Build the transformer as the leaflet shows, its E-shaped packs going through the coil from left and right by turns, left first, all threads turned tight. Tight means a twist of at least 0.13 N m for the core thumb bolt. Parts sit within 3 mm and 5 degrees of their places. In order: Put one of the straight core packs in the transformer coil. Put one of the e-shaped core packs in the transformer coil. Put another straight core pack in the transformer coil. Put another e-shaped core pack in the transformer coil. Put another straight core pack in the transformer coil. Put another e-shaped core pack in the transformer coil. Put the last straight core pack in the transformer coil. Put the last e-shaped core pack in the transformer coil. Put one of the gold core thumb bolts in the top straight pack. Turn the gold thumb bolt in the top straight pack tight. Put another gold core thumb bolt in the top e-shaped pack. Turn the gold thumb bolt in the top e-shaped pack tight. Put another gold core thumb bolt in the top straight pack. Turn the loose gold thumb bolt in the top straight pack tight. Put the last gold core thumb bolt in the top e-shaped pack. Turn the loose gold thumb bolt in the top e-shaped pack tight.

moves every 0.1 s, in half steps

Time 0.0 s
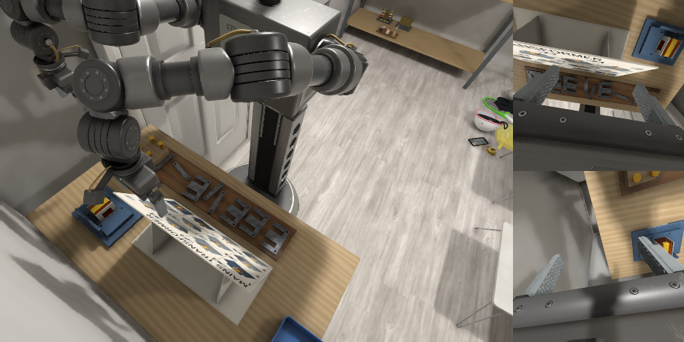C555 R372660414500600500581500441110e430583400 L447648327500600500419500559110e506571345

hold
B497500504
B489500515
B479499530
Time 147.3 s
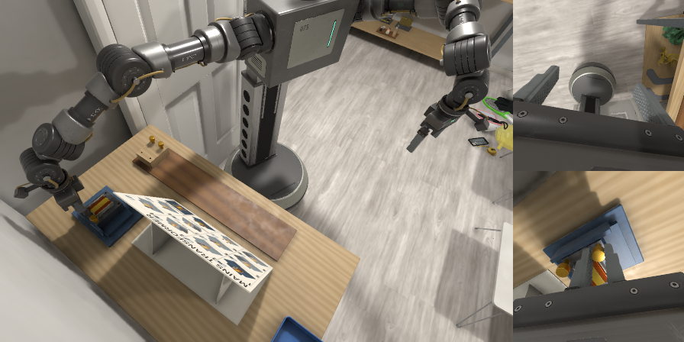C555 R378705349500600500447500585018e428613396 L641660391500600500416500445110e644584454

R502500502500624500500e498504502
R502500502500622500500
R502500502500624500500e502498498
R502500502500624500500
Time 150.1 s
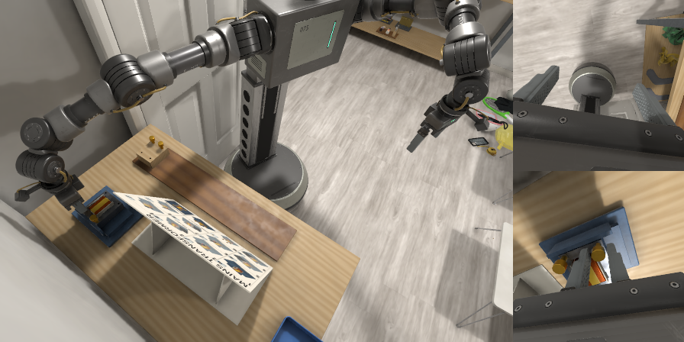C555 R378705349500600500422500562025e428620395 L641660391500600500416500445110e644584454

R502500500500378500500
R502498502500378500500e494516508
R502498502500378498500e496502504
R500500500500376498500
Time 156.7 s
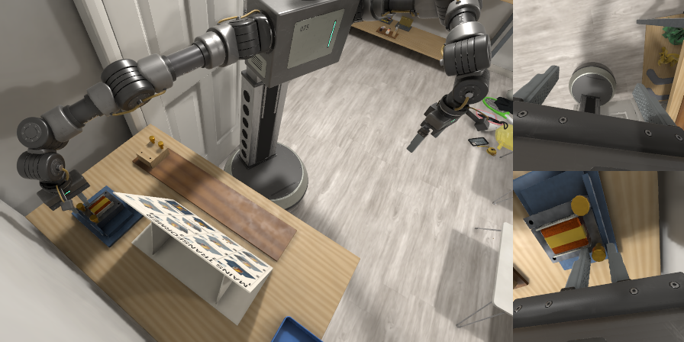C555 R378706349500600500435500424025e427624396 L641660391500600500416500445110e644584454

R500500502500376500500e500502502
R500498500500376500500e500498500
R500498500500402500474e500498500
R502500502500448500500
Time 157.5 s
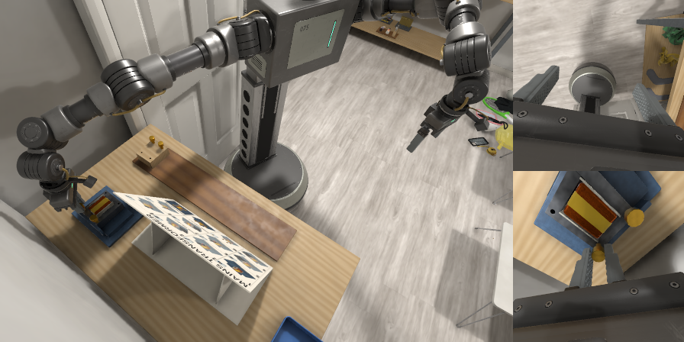C555 R378706349500600500530500405018e427624396 L641660391500600500416500445110e644584454

R500500500500526500500
R500500500500574500500
R500500500500610500500
R500500500500624500500
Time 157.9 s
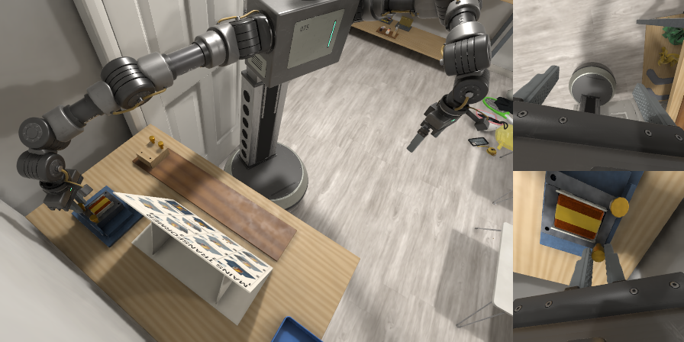C555 R378706349500600500485500401018e428621395 L641660391500600500416500445110e644584454

R500500500500622500500
R500500502500624500500
R500500502500624500500
R500500502500624500500
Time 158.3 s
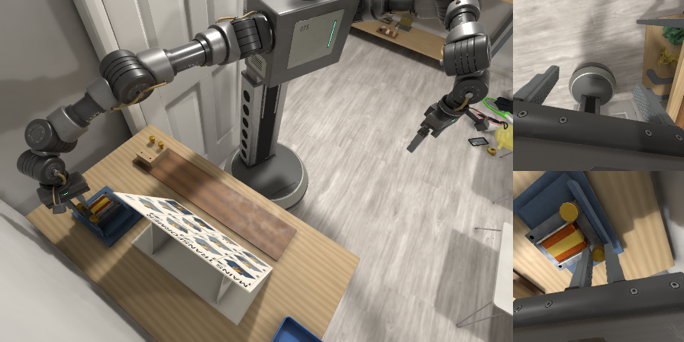C555 R378706349500600500414500449018e429616394 L641660391500600500416500445110e644584454

R500500502500622500500
R500500502500622500500
R500500502500624500500
R500500502500624500500
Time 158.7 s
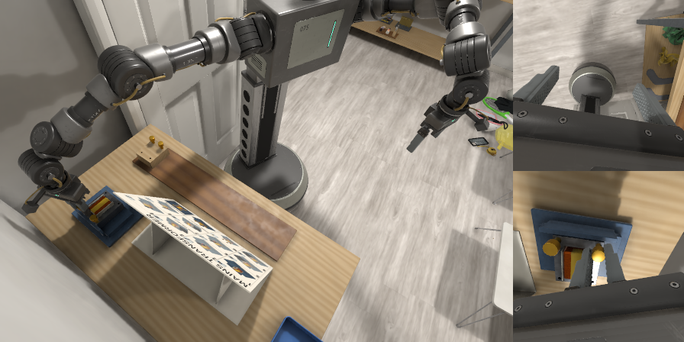C555 R378706349500600500406500534018e429613395 L641660391500600500416500445110e644584454

R502500502500624500500
R502500502500624500500
R502500502500624500500
R502500502500622500500e498504502
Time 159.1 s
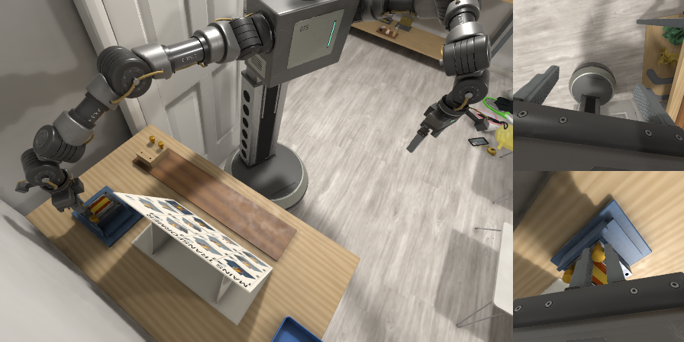C555 R378706349500600500468500595018e428614396 L641660391500600500416500445110e644584454

R502500502500622500500
R502500502500624500500e502496498
R502500502500624500500
R502500502500626500500
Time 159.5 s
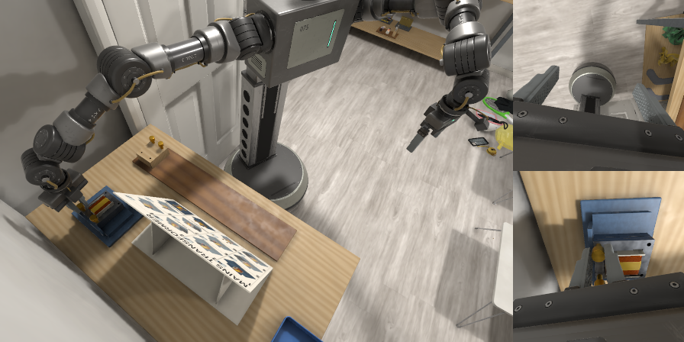C555 R378706349500600500552500586018e428614396 L641660391500600500416500445110e644584454

R502500502500626500500e500500500
R502500502500624500500
R500500502500598500500e502498498
R500500500500550500500
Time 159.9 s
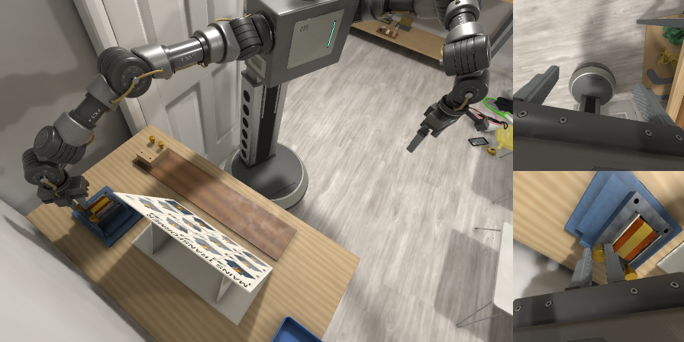C555 R378706349500600500598500519018e428614396 L641660391500600500416500445110e644584454

hold
hold
hold
R500498500500500500510
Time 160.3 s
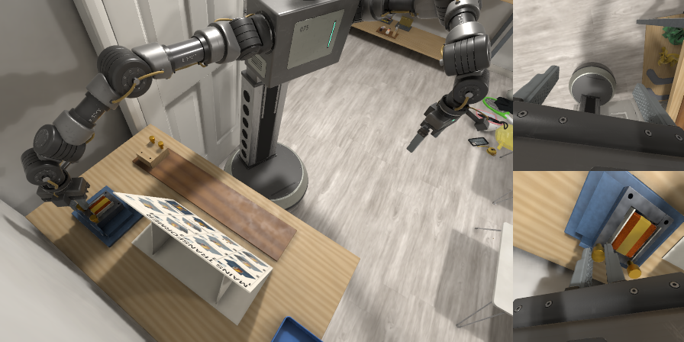C555 R378706349500600500599500513018e428614396 L641660391500600500416500445110e644584454

R500498500500500500507
hold
hold
R502500500500472500500
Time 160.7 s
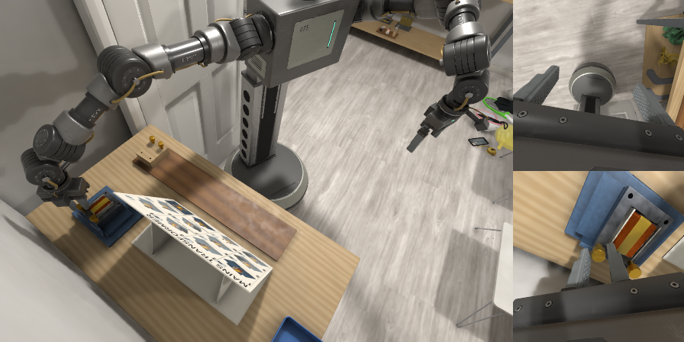C555 R378706349500600500599500515025e428614396 L641660391500600500416500445110e644584454

R500500500500426500500
R500500500500392500500
R500498502500378500500
R500498502500376500500
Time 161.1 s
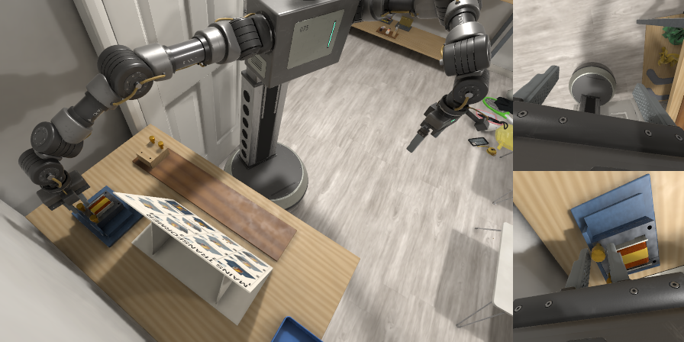C555 R378706349500600500561500579025e429613395 L641660391500600500416500445110e644584454

R500500500500376500500
R500500500500376500500
R500500500500376500500
R500500500500378498500
